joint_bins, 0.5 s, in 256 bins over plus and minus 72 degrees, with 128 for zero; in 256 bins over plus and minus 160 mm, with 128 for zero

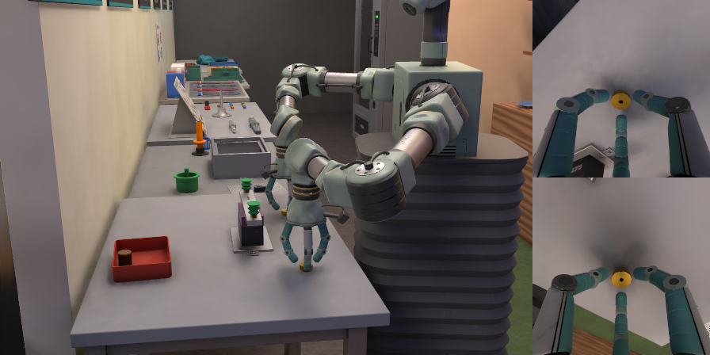R joints 93 28 -113 119 -123 83 -43, 402 -103 30, 0 0 -100, 35 -94 0, 41, tips 0 -29 147, 25 14 147, -25 14 147. L joints 58 64 -72 135 -144 112 129, 336 284 29, 0 0 -100, -11 99 0, 41, tips 0 28 146, 25 -14 147, -25 -14 147. Torso joints 387. Base. Camera 311 1575 579, 9 -96 -27, -100 -9 -1

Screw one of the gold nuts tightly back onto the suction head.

127 128 127 127 127 127 128 22 128 133 128 124 126 128 132 125 128 127 128 128 127 127 127 128 40 128 123 128 124 130 128 131 130 128 128 128 128 128
